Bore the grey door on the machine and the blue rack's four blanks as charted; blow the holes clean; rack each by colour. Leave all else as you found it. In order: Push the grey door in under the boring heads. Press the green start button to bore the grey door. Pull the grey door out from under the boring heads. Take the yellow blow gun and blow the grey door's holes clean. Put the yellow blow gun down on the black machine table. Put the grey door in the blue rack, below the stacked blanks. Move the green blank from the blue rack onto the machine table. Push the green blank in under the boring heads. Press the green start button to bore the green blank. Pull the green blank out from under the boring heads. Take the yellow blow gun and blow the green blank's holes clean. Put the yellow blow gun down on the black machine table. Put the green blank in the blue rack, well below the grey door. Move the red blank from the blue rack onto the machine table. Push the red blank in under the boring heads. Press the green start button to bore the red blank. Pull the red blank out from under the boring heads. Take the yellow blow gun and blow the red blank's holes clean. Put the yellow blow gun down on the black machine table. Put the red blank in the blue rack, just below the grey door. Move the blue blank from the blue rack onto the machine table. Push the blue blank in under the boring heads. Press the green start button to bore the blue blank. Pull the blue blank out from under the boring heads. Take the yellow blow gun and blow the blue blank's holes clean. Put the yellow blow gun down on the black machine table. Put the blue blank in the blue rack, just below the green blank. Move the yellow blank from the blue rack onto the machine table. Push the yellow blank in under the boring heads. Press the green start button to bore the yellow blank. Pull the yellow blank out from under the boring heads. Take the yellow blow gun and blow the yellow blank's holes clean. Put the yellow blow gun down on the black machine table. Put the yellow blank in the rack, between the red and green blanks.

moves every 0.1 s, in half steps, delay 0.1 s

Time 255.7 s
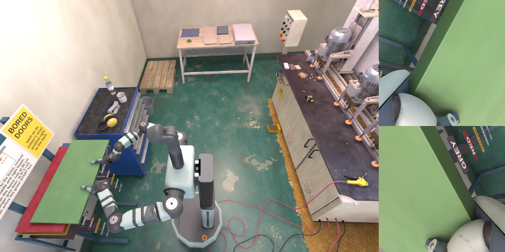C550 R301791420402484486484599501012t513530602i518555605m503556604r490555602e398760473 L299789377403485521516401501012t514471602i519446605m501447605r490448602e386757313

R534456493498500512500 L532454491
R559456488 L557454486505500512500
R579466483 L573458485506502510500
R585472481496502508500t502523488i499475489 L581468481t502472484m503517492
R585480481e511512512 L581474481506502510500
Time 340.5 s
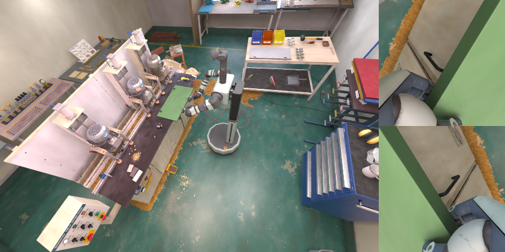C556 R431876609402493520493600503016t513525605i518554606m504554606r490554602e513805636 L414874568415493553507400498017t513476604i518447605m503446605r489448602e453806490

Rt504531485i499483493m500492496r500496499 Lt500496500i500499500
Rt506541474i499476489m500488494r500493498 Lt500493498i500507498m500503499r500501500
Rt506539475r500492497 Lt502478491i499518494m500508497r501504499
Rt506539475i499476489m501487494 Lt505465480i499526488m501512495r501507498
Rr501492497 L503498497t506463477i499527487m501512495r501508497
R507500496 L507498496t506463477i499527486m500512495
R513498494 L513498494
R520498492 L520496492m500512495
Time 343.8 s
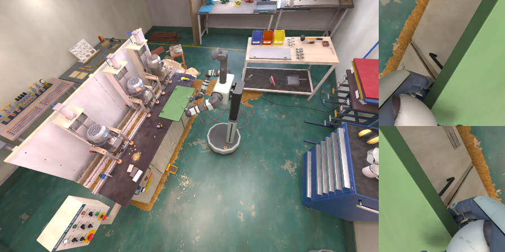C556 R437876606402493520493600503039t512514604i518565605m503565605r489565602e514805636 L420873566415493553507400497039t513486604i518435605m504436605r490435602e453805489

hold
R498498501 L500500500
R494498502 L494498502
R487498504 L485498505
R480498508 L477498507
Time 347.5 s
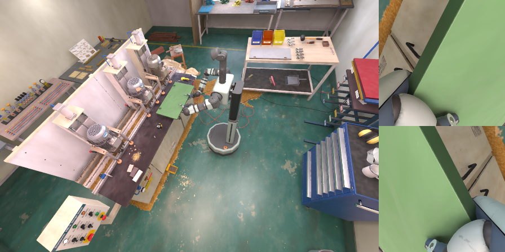C556 R428858608404481520482598508012t514529601i517554605m505555605r489554602e511799637 L411856567417481552519402494012t513471602i518446606m502447605r490447602e450798488

R499468496t501524488m499487494 L499468496i498529485m503516492e494484502
L499482498
R502492499500498508500
Lt502472485m499516493
hold
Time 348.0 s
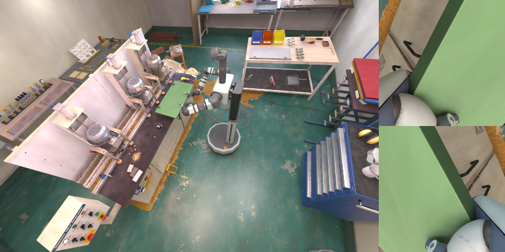C556 R427854607404481520482598508012t513529601i517555605m503555605r489554602e511796639 L410852567417481553518402493012t513471602i518446606m506446605r490447602e449794485

B499498502
B496493509
B491486520
B487477531
B483469540
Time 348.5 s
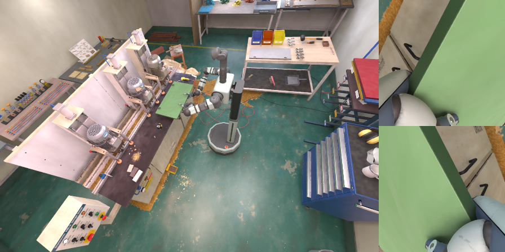C556 R427854605403481516482598508012t513529601i517555605m503555605r489554602e511796640 L412852563415481549518402494012t513471602i518446606m505446605r490447602e453794484

Rt501523489 L507490504 B480463549
B477458556
B474451564
B472447570
B471444573
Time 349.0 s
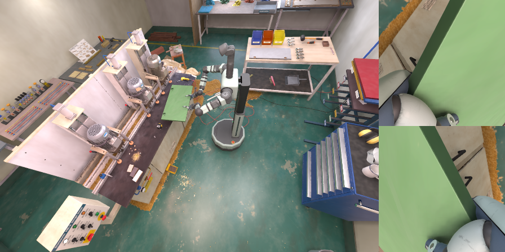C556 R434854594402481495481598504012t513529601i517555605m503555604r489554602e509796646 L428852551407481530520402498012t513471602i518446606m505446605r490447602e482794481

B470442576
B469440579
Rt500523489i499474487m501486493 B469439580
B469439579
Lt503473486i498530485m500517492 B470442577
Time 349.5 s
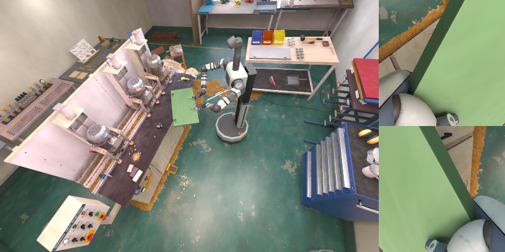C556 R446854583407481470480598498012t513529602i518554605m503555604r489554602e503796653 L451852540402481504520402504012t513471602i518446606m505446605r490447602e525794488

B471445572
B473449567
B476455560
B478461553
B481466545
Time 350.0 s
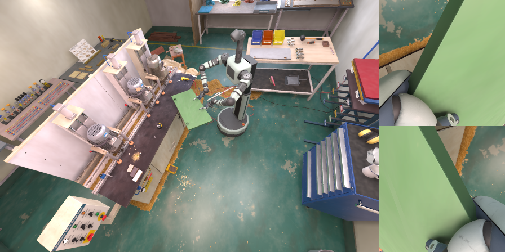C556 R460854575419481445482598492012t513529602i518554605m503554604r489554602e496796658 L478851535405481477518402509012t513471602i518446606m507446605r490447602e561794504

R504492499t500522490 B485473536
B489480526
B493488516
hold
B499500503
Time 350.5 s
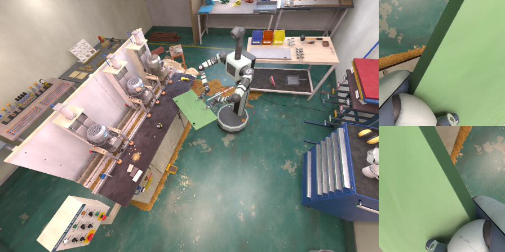C556 R466854574425481436483598491012t512529602i518554605m503554604r489554602e493796659 L488852536408481467517402511012t513471602i518446606m507446605r490447602e576794515

B499502507
Lt502473487m497517491r501509497 B499502513
B498502518
B497502522
B496502527
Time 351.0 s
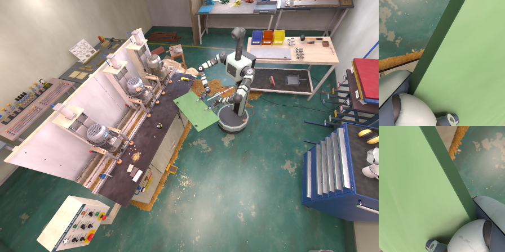C556 R470854567428481433483598490012t512529602i518554605m503554604r489554602e492796655 L493852529409481462516402511012t513471602i518447606m502447605r490447602e581794514

B496503531
B495503536
B495504540
B494504545
B494505548
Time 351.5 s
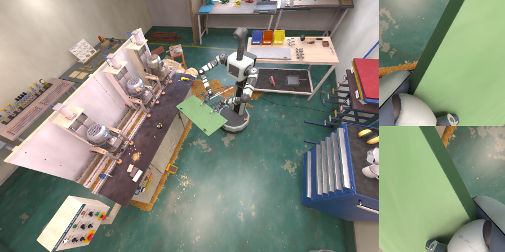C556 R482854549438481424484598488012t512529602i518554605m503554604r489554602e493796640 L510852515415481451514402514012t513471602i518447606m501447604r490448602e598794512

B493505552
B492505557
Rt499521490 B492506561
B492506563
B491506566
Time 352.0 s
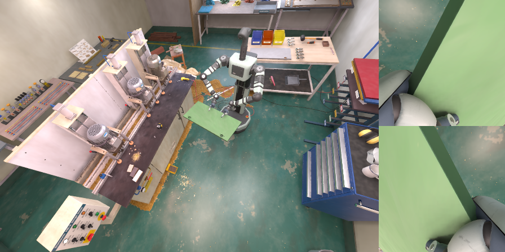C556 R507854525455481413487598485012t512529602i518554605m503554604r489554602e497796617 L542852498428481434511402517012t513471602i518447606m501447604r490448602e627794513

B490506570
B491507573
B491507574
Lt501474487i498530484 B490507577
Rt501521491i498474487r501490496 B489507580
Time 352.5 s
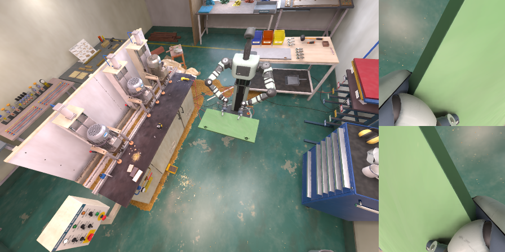C556 R545854502481481404492598482012t511529602i518554605m503554604r489554602e510796589 L586852485448481417506402519012t513471602i518447606m501447604r490448602e663794522

B489508581
B489508582
B489508583
B488507585
B488507585
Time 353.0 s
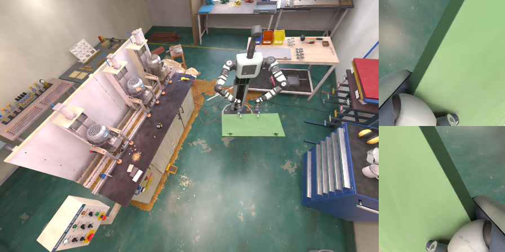C556 R595854490512481403498598480013t511529602i519554605m503554604r489554602e535796562 L639852486477481405500402520012t513472602i518447606m501447604r490448602e701794546

B488508586
B489508584
B489508585
B489507585
B488508585
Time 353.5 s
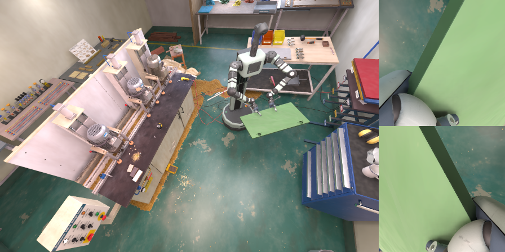C556 R648854494543481412505598481013t511529602i519554605m503554604r489554602e567796543 L690852505509481402494402519012t513472602i518447606m501447604r490448602e729794581

B488508583
Rt502522490i497473486 B489507581
B490507581
Lt501474488m503517491r500509496 B490507580
B490507576
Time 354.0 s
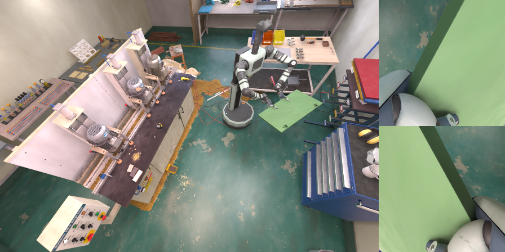C556 R690854512566481427510598483012t511529602i519554605m503554604r489554602e603796535 L728852535536481409488402516012t513472602i518447606m501447604r490448602e745794623

B490507574
B490507572
B490506570
Rt503522491 B491506565
B492506562
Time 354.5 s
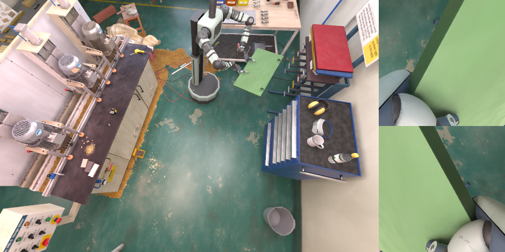C569 R636846535591481464516598489012t511529602i519554605m503554604r489554602e545788516 L660844572573481434483402510012t513472603i518447606m503447604r489448601e637786655

B493506559
B493505556
B493505551
B494504547
B494504544
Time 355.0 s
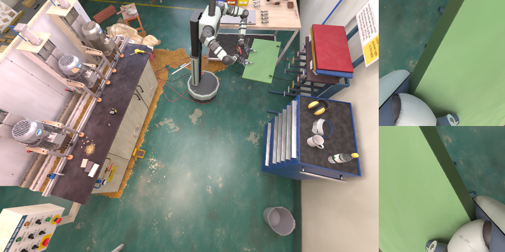C569 R652846565597481484518598493012t512529602i519554605m503554604r489554602e568788528 L667844607585481451481402506012t513472603i518447606m503447604r489448601e627786684

B495504539
B495504534
B496503529
B497502525
Li498531483r501508497 B498502521
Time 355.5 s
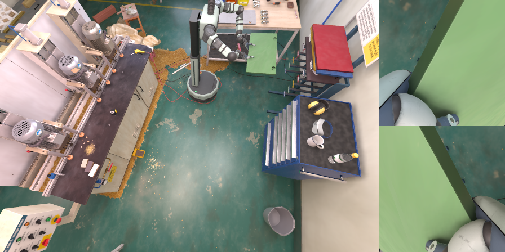C569 R658846586598481498519598495012t512529602i519554605m503554604r489554602e580788539 L668844629591481463480402503012t513472603i518447606m503447604r489448601e616786702

B498501516
B498501511
B499501506
hold
hold
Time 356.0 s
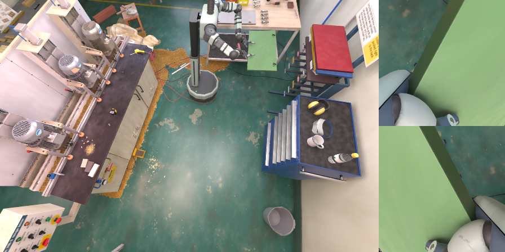C569 R660846594598481502519598496012t512529602i519554605m503554604r489554602e585788543 L667844637593481468480402502012t513472603i518447606m503447604r489448601e612786708

hold
R496496501500500500500 L494494501500500500500
R494502501e500512500 L494502501e498512502
R494514501e503524504 L494514501e501524496
R496524501e505534505 L498526500e503532492
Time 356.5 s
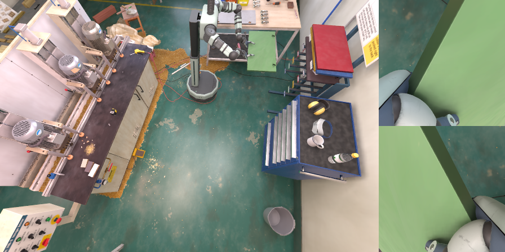C569 R660847593599484502516599495012t512529602i519554605m503554604r489553602e584789543 L667845637593484468483401501012t513472603i518447606m503447604r489448601e612787709

R500534500e505542507 L498534500e503540490
R500542500e506546511 L498542500e502544486
R496540501e506544511 L498540500e502542488
R496534499e505540507 L496532501e503540490
R496530501e505540507 L496528501e503538492
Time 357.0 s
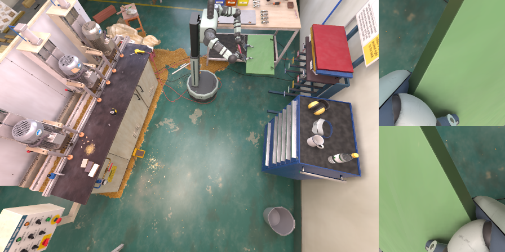C569 R660860593599484502516599495012t512529602i519554605m503554604r489553602e584800543 L667858637593484467483401501012t513472603i518447606m503447604r489448601e611798708

R496528501e505538505 L496528501e503538492
R498530500e505540505 L498530500e503540492
R498534500t504522490i498472485m502486493e505544507 L498532500e503542492
R498534500e503544508 L498534500e503542492
R498532500e505542507 L498534500e503540490
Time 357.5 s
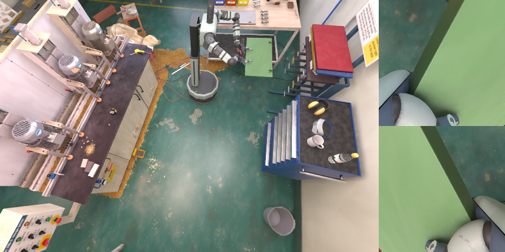C569 R660871593599484502516599495012t512529602i518554605m504554604r489553602e585811543 L667869637593484467483401501012t513472603i518447606m503447604r489448601e612809708

R498532500t503522490m500487494e505542507 L498532500e503540492
R498530500e505540505 L498530500e503540494
R498534500e505544507 L496534501e503544492
R498534500e503544508 L496534501t500473487e503542492
R498532500e503542508 L498532500e503540492
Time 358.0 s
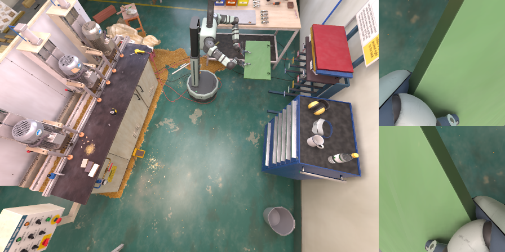C569 R660882593599484502516599495012t512529602i517554605m505554604r489553602e585822543 L667880637593484468483401501012t513472603i518447606m503447604r489448601e612820708

R498528498e505538505 L498530500e503538492
R498524500e505536503 L498524500e503536495
R498514500e504530501 L498512500e504528497
L498500500e503514494
hold
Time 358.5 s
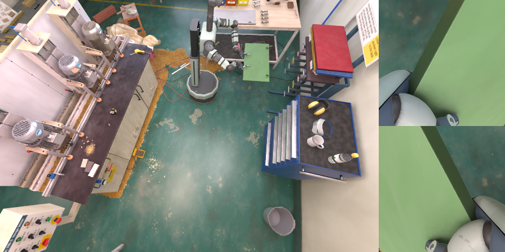C569 R660891593599484502516599495012t512529602i517554605m505554604r489553602e584832543 L667888637593484467483401501012t512472603i518447606m503447604r489448601e612830709

hold
hold
hold
R492504501 L492504501
R482518504 L480518505
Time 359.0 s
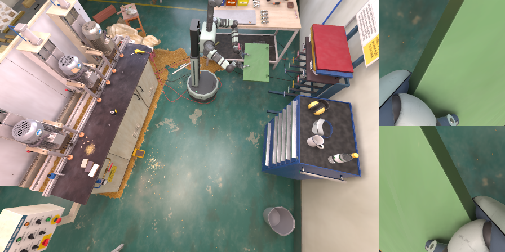C569 R660890593599484502516599495012t512529602i517554605m505554604r489553602e584832543 L667888637593484468483401501012t512472603i518447606m503447604r489448601e612830709

R467538509503500495500 L467538509497500496500
R459552512 L459552512
R455562512503500495500 L453560513497502496500
R459558512503500495500 L457556510495500497500
R467542509 L465544509495500497500
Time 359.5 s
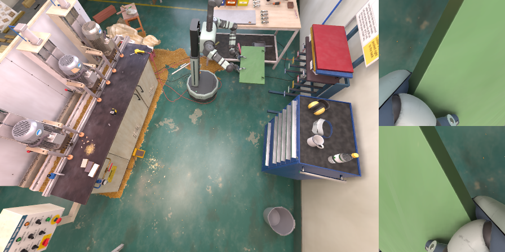C569 R650905596599486502514599496012t512529602i517554605m505554604r489553602e585838548 L658903639593485468485401501012t512472603i518447606m503447604r489448601e611836705

R477524507 L477526505
R490508503 L488506502
hold
hold
R500492500501500494500t505522490m499488495
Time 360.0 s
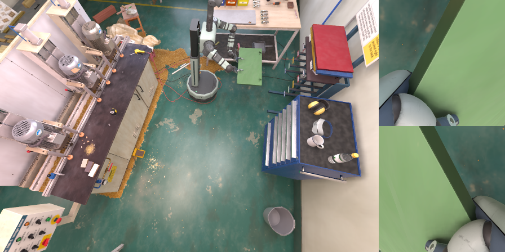C569 R646911597599486502514599497012t512529602i517554605m505554604r489553602e585843552 L654909641594486468486401501012t512472603i518447606m503447604r489448602e610840702

hold
L498494500
hold
B503500500
B507500500
B513499499
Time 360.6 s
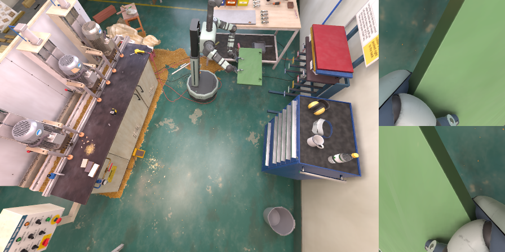C569 R646911597599486502514599496012t513529602i517554605m504554604r489553602e585843551 L654909641594486468486401501012t512472603i518447606m503447604r489448602e610840702

B519499498
B524499498
B529499498
L500494500 B533499498
B538499497
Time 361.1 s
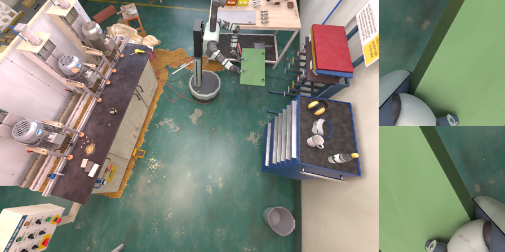C569 R657911594599487501513599496012t513529602i517554605m504554604r489553602e595843549 L665909637594486467486401501012t512472603i518447606m503447604r489448602e621840699

B542498496
B546498496
R500494500 B549498496
B552498496
B554498496
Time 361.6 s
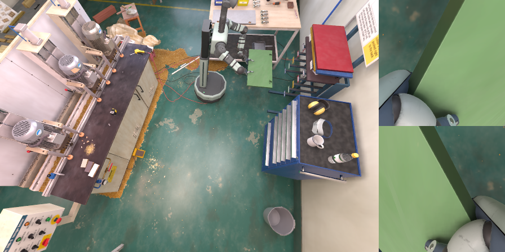C569 R680911588599487500513599496012t513529602i517554605m504554604r489553602e617843543 L688909631593486466486401501012t512472603i518447606m503447604r489448601e645840693

B556498496
B558497495
B559497495
B559497495
B560498495
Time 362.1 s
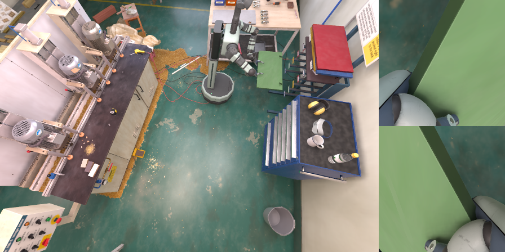C569 R706911580599487498513599496012t513529602i517554605m504554604r489553602e646843535 L715909623593486465486401502012t512472603i518447606m503447604r489448601e676840685

B559498495
B559498496
B557497496
B555498496
B551498496
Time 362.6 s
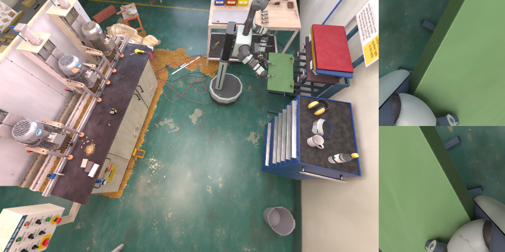C569 R740911569599487497513599496012t513529602i517554605m504554604r489553602e676843526 L750909612592486463486401502012t512472603i518447606m503447604r489448601e709840675

Rt503522490 B549498496
B545498496
B542498496
B538498497
B533499498
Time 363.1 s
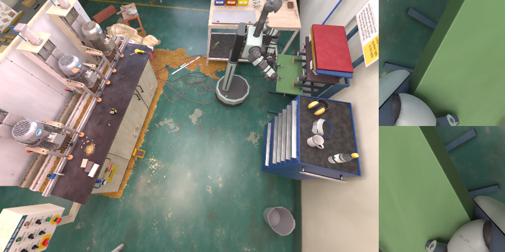C569 R764911560599487495513599495012t512529602i517554605m504554604r489553602e700843519 L775909603591486461486401502012t512472603i518447606m503447604r489448601e735840667

B529499498
B524499498
B519499498
B513500499
B508500499
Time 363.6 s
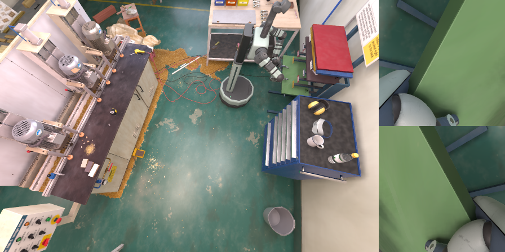C569 R778911556599487494513599495012t512529602i517554605m504554604r489553602e714843514 L789909598591486461486401502012t512472603i518447606m503447604r489448601e750840662

hold
hold
hold
hold
hold
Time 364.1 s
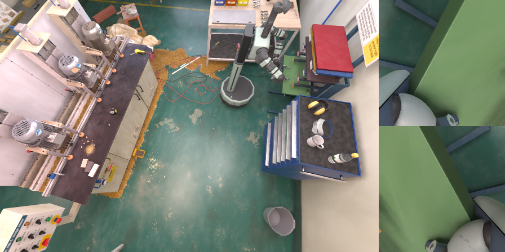C569 R780911555599486494513599495012t512529602i517554605m504554604r489553602e715843514 L791909597591486461486401502012t512472603i518447606m503447604r489448601e752840662

R502494500500500498500 L502494502500500498500
R510496501 L508496501
R522498499501500492500 L522498499495500495500
R534500495502498488500 L534500495493500491500t501473487i499531482m501516492
R546500494502498486500 L543502492
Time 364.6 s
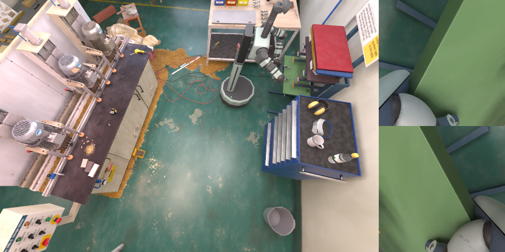C569 R783912555599488494512599495012t512529602i517554605m504554604r489553601e715844514 L794910597591488461488401501012t512472603i518447606m503447604r489448601e752840663

R551502491 L549504489495500493500
R553502489 L553504489m503517491
R553502489503500492500 L553504489
R549502489 L547502489
R541500490 L539500490
